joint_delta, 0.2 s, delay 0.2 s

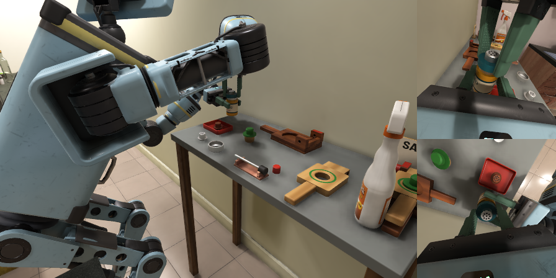R joints 139 6 -91 76 -77 93 26, 545 18 130, 0 0 -100, -68 73 0, 42. L joints 62 -3 -4 103 73 -88 132, 546 15 91, 14 -97 -19, -99 -14 -1, 43. Torso joints 273. Base. Camera 61 -754 366, 40 82 -42, 89 -46 -4

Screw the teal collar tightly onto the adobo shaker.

R523500464503532473999490 L500500500501501501500491 B500500500
